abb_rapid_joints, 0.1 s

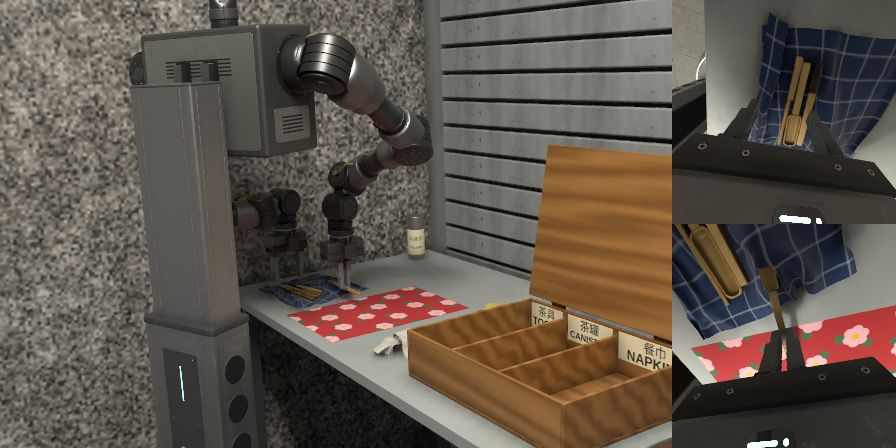R joints 61 5 -112 85 -63 -27 105, 379 -48 49, 0 0 -100, 90 -43 0, 8. L joints -1 5 -34 102 23 -99 80, 360 128 56, -1 0 -100, 94 -35 0, 66. Torso joints 943. Base. Camera -1256 -1229 639, 79 58 -21, 58 -81 -6
T_ROB_R: MoveAbsJ [60.7,4.6,-111.6,85.1,-63.4,-27.1,104.9], vmax, fine, tool0;
T_ROB_R: g_MoveTo 8.0;
T_ROB_L: MoveAbsJ [-0.8,4.6,-33.6,101.6,23.1,-99.3,80.5], vmax, fine, tool0;
T_ROB_L: g_MoveTo 66.1;
Set_torso [943.3];
Set_base [0.0,0.0,0.0];

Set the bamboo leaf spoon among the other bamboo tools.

T_ROB_R: MoveAbsJ [61.7,6.3,-111.1,87.8,-64.5,-27.1,105.8], vmax, fine, tool0;
T_ROB_R: g_MoveTo 0.3;
T_ROB_L: MoveAbsJ [1.2,3.3,-35.5,98.6,23.8,-98.2,83.5], vmax, fine, tool0;
